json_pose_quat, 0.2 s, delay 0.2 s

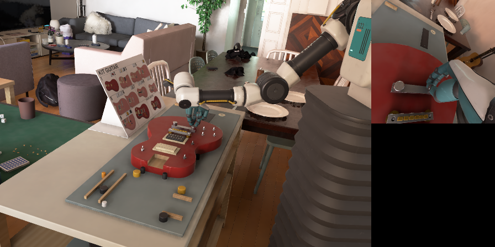R 475 -335 82, 2 -2 -100, -68 -73 0, 0, tips 23 48 120, 25 58 125, 8 61 126, -10 42 58, -22 40 53. Base. Camera 607 865 604, -8 -91 -40, -100 5 9
{"arm": {"position": [0.475, -0.335, 0.082], "rotation": [0.004, 0.931, -0.364, 0.011], "gripper": 0.000, "thumb": [0.023, 0.048, 0.120], "index": [0.025, 0.058, 0.125], "middle": [0.008, 0.061, 0.126], "ring": [-0.010, 0.042, 0.058], "little": [-0.022, 0.040, 0.053]}, "base": [0.000, 0.000, 0.000]}

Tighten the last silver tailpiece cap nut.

{"arm": {"position": [0.471, -0.326, 0.078], "rotation": [0.003, 0.955, -0.297, 0.000], "gripper": 0.034, "thumb": [0.012, 0.020, 0.124], "index": [0.023, 0.067, 0.125], "middle": [0.006, 0.069, 0.125], "ring": [-0.010, 0.041, 0.064], "little": [-0.021, 0.039, 0.059]}, "base": [0.000, 0.000, 0.001]}
